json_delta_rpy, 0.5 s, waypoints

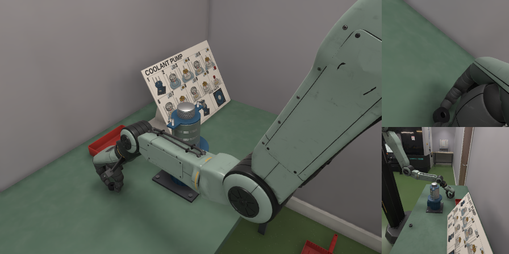R 660 3 21, 0 0 -100, 100 7 0, 11, tips 20 35 149, 20 78 150, 8 52 90, -14 48 80. Camera 85 327 678, 51 -63 -58, -77 -63 1

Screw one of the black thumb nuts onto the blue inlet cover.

{"arm": {"position": {"x": -0.1, "y": 0.0, "z": 35.1}, "rotation": {"roll": 0.0, "pitch": 0.0, "yaw": 2.0}, "grip": 0.00, "thumb": {"thumb_x": 1.6, "thumb_y": 20.4, "thumb_z": -6.3}, "index": {"index_x": 3.1, "index_y": -19.1, "index_z": -6.3}, "middle": {"middle_x": 0.1, "middle_y": 0.0, "middle_z": -6.3}, "ring": {"ring_x": 0.0, "ring_y": 0.1, "ring_z": -5.9}}}
